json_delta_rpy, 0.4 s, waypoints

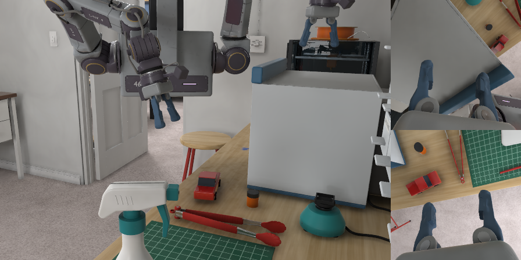R 387 -8 244, 17 29 -94, 89 -45 3, 72. L 289 397 428, 0 0 -100, 0 -100 0, 72. Base. Camera 1230 -30 451, -96 10 -26, 10 99 1

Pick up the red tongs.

{"right": {"position": {"x": 0.0, "y": 0.3, "z": 0.1}, "rotation": {"roll": 0.1, "pitch": -0.1, "yaw": 0.0}}, "left": {"position": {"x": 0.1, "y": 0.3, "z": 0.3}, "rotation": {"roll": 0.1, "pitch": 0.1, "yaw": 0.0}}, "base": {"forward": 43.4, "left": -20.9, "turn_left": 12.5}}
